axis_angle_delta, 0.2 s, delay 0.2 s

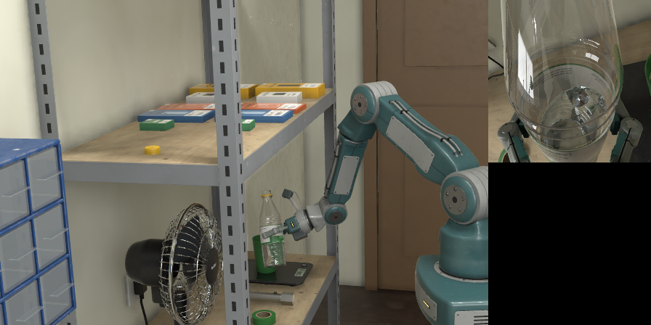R 476 -420 157, 93 -3 -38, -19 -89 -40, 57. Camera 497 1683 862, 2 -97 -23, -100 -1 -4

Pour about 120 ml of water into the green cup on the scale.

position: -0.2 0.3 0.3; rotation: -0.51 -0.36 0.78 0.6; gripper: 5.2
